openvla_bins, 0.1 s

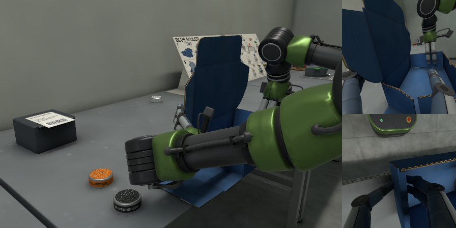R 273 47 797, -19 98 10, -65 -6 -76, 18, tips 0 -18 143, 12 17 145, -12 18 145. L 87 23 664, 26 -36 90, 92 36 -13, 126, tips 0 72 147, 12 -75 146, -12 -74 146. Base. Camera 317, 1 -95 -30

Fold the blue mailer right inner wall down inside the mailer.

129 129 129 130 129 127 0 128 129 127 128 127 128 128 127 128 128 128 128 128 128 128 255 128 128 127 128 128 128 128 128 128 128 128 128
